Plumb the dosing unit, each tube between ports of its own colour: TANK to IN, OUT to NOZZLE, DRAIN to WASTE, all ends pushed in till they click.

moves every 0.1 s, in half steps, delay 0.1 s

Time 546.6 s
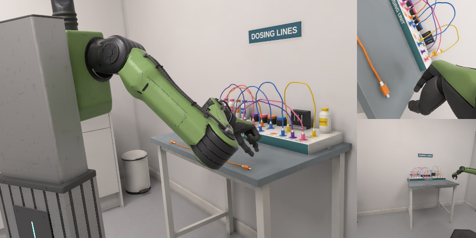C512 R558586503543588478564487575011t515528624i515565626m507543574r490541566e516554421

R501502507 B499500514
B499500529
B498500545
R497498501500500500500 B496500558
B495500567
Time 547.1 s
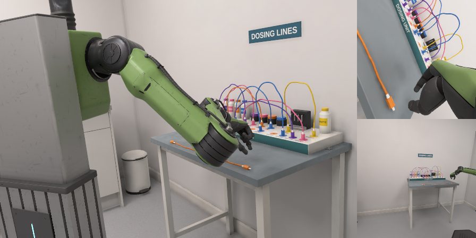C512 R552586518545588483555488582011t515528624i515565626m507543574r490541566e519554433

B494500574
B495500576
B495500575
B495500570
B495500562
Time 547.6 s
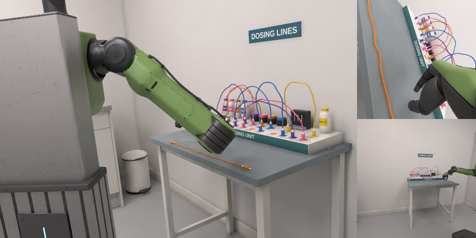C512 R531586549548588495532488594011t515528624i515565626m507543574r490541566e521554458

B496500550
B498500536
B499500519
R502500499
hold
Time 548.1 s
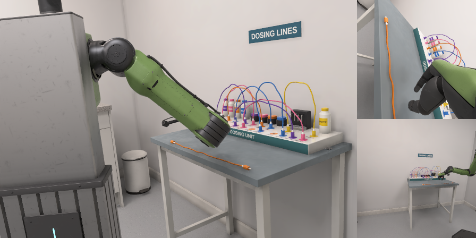C512 R519586560548588500521488597011t515528624i515565626m507543574r490541566e520554468

R500500497
hold
hold
R500500500
hold
hold
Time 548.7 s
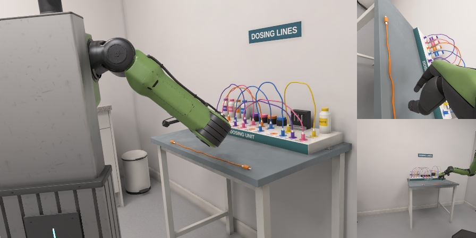C512 R520586559548588500522488597011t515528624i515565626m507543574r490541566e520554468

hold
R516502482496508498500
R536506461492520496500
R558510438489532493500
R571512420487542490500
R578516409486548486500
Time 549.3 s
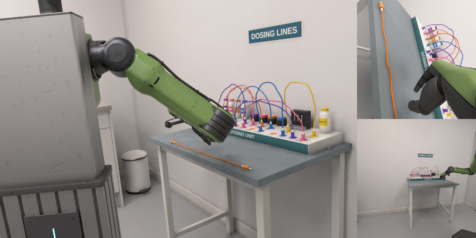C512 R528588550550586488537492593011t515528624i515565626m507543574r490541566e527546464

R577518407486548486500
R574518407486548483500
R568514406488548482500
R554508411488548482500
R538504423487544484500
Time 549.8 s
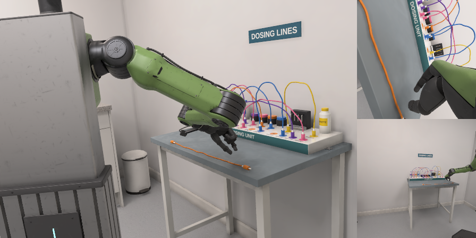C512 R547592525549576457571494570011t515528624i515565626m507543574r490541566e531538461

R521520452489532496500
R509536480494520505500
R503530495
R502512499497502503500
R500502500498500501500
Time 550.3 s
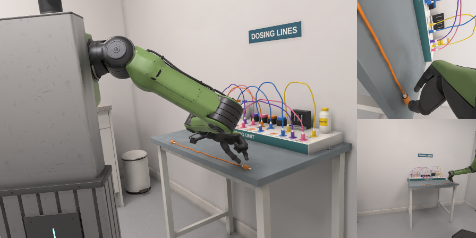C512 R550597516540572443584496554011t515528624i515565626m507543574r490541566e528543460

hold
R500502500
R504514492
R507526487501500502500
R506528488503500503500
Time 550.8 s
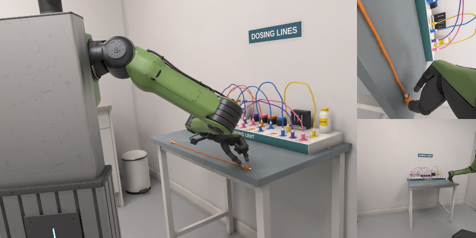C512 R551599515539572443584497554011t515528624i515565626m507543574r490541566e528543459

R502522493
R500510497500500503500
hold
R500502500
hold
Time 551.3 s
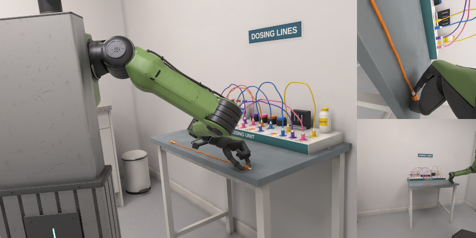C512 R551603514538573443584498554011t514529624i515566626m507543574r490541566e527544458

Rt501504500i500495500
Ri500494500
Rt501505500i501493500
Rt501505500i501492499
Rt501504500
Rt501504500
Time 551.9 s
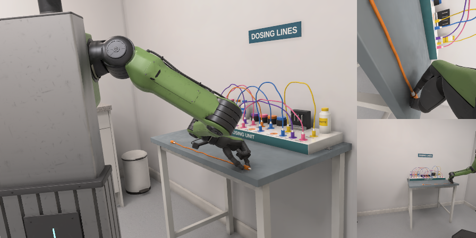C512 R551602514538573443584498554003t514534625i515561626m507543574r490541566e527544458

Rt501503499i501494498
Rt501509497i502488496m500500498r500500498
Rt502515494i503482493m500500497r500500497
Rt502517494i503481493m500500497
Rm500500497r500500497
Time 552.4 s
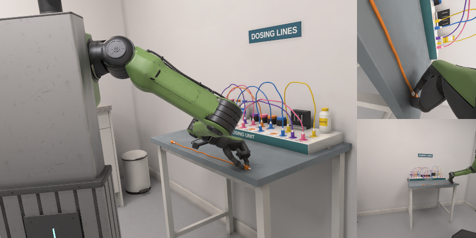C512 R551602514538573443584498554001t515536624i516559626m507544571r490541563e527544458

Rt502515495m500500497r500500497
Rm500500497
Rm500500497r500501497
hold
R500498500500500500500m500500497r500501497
R500478500499500496500
